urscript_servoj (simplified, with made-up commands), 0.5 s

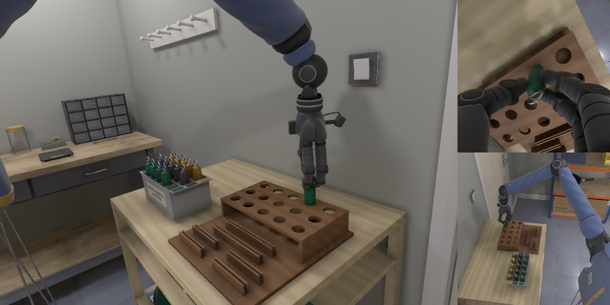R joints -34 121 7 90 -54 27 -112, 690 -752 144, 6 5 -100, -74 -67 -8, 15, tips 0 -18 176, 15 18 178, -15 19 178. Torso joints 709. Base. Camera 67 -1084 432, 68 67 -28, 68 -73 -10
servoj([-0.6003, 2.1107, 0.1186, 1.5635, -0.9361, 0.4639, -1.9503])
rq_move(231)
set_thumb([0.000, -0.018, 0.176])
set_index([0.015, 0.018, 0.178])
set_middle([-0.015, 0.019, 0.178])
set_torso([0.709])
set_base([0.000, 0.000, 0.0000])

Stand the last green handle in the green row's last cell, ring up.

servoj([-0.4624, 2.1620, 0.0953, 1.5551, -1.0469, 0.5546, -1.9869])
rq_move(254)
set_thumb([0.000, -0.003, 0.170])
set_index([0.015, 0.007, 0.174])
set_middle([-0.015, 0.006, 0.174])
set_base([0.000, 0.000, 0.0005])
